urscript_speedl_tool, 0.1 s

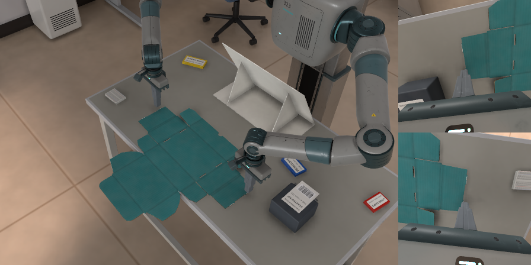R -172 1246 1283, 1 100 0, -63 1 77, 0. L 185 1246 846, 0 100 1, -63 0 77, 0. Base. Camera 1285, 0 75 67, 100 -1 0

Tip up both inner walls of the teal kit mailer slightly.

speedl(in_tool([0.049, -0.003, 0.082, 0.00, 0.00, 0.00]), a=5) # right
rq_move(255) # right
speedl(in_tool([0.051, -0.004, 0.083, 0.00, 0.00, 0.00]), a=5) # left
rq_move(255) # left
set_base([0.000, 0.000, 0.00])
